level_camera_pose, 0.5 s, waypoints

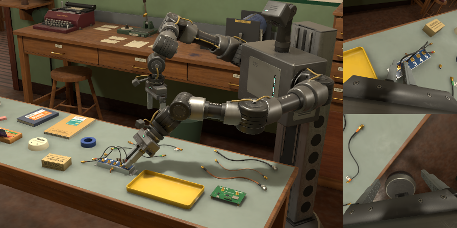R -51 767 1794, 0 100 0, -45 0 89, 110. L -139 809 1433, -68 68 -28, -38 0 92, 15. Camera 849, 1 40 92, 100 -2 0
R487692699500600500455500589110 L465702608432568472462500592015

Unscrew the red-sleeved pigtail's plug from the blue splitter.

R487692699500600500455500590110 L465703608431568524533500594015
